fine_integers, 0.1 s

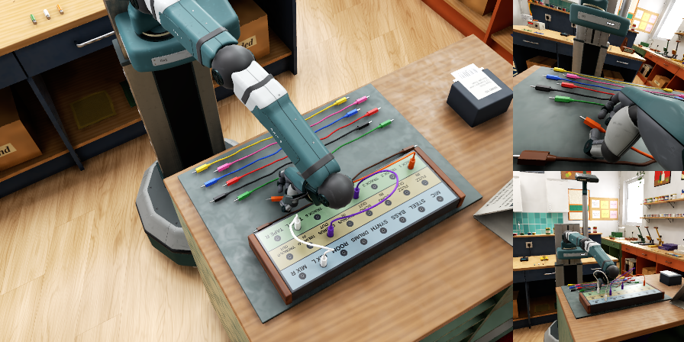R 571 116 16, -12 -44 -89, -97 25 0, 13, tips 17 27 106, 17 66 108, 6 44 74. Base. Camera 1245 -135 1147, -56 16 -81, 38 92 -7
57099,11596,1552,16764,-21658,3990,1262,1739,2735,10623,1730,6629,10776,602,4364,7428,0,0,0

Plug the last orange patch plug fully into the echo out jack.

57092,11510,675,16778,-21657,4014,1298,1744,2685,10622,1709,6607,10770,598,4370,7425,-1,0,4
